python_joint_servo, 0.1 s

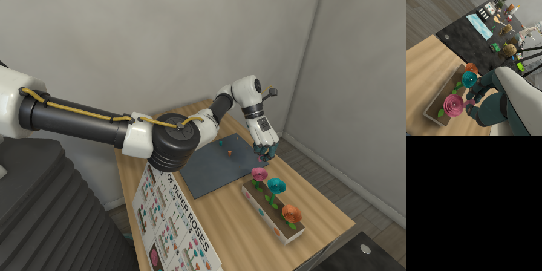R joints 5 64 69 36 -107 121, 240 -721 228, 1 6 -100, -81 -58 -4, 6, tips 15 37 123, 24 56 125, 6 58 124, -10 43 56, -22 42 51. Torso joints 449. Base. Camera -237 -586 697, 77 10 -63, 9 -99 -5
arm.servo_j([0.095, 1.110, 1.198, 0.621, -1.867, 2.119])
arm.gripper.move(0.006)
arm.move_thumb(0.015, 0.037, 0.123)
arm.move_index(0.024, 0.056, 0.125)
arm.move_middle(0.006, 0.058, 0.124)
arm.move_ring(-0.010, 0.043, 0.056)
arm.move_little(-0.022, 0.042, 0.051)
torso.move(0.449)
base.move(0.000, 0.000, 0.000)

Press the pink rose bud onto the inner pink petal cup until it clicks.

arm.servo_j([0.111, 1.094, 1.181, 0.574, -1.895, 2.187])
arm.gripper.move(0.000)
arm.move_thumb(0.017, 0.057, 0.116)
arm.move_index(0.021, 0.045, 0.120)
arm.move_middle(0.006, 0.049, 0.119)
arm.move_ring(-0.011, 0.044, 0.055)
arm.move_little(-0.021, 0.041, 0.051)
